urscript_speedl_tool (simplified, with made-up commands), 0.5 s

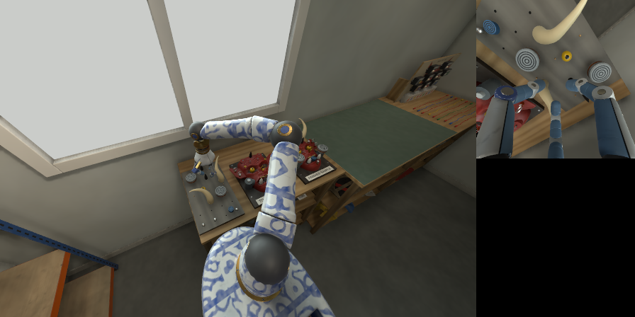R -150 620 503, 1 100 1, -69 0 73, 39, tips 0 -28 147, 24 14 147, -24 14 147. Base. Camera 1612, 0 72 69, 100 0 0

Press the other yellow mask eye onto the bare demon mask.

speedl(in_tool([0.078, 0.012, 0.151, -0.01, 0.00, -0.55]), a=5)
rq_move(185)
set_thumb([0.000, 0.000, 0.000])
set_index([0.000, 0.000, 0.000])
set_middle([0.000, 0.000, 0.000])
set_base([0.000, 0.000, 0.000])
